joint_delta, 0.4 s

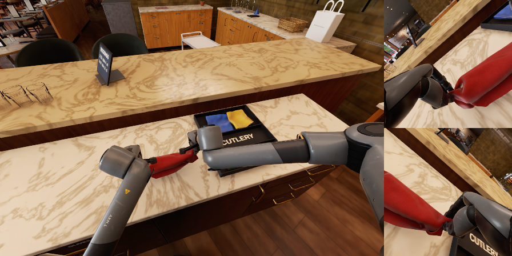R joints 73 43 -95 112 31 -57 84, 530 38 97, 0 -1 -100, 93 38 0, 0, tips 15 35 123, 24 48 124, 6 47 124, -13 48 121. L joints -15 13 -18 133 -16 -86 38, 437 254 97, 0 1 -100, -93 -38 -1, 0, tips 16 -34 124, 24 -52 125, 6 -50 126, -13 -47 121. Torso joints 810. Base. Head 6 46. Camera 131 8 646, 69 7 -72, 10 -100 0

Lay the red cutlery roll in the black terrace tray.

R514511508477533524468500t505527489i499484492m500492496r499501500 L559512494473515469519499t505468486i498519492m500511494r500499500
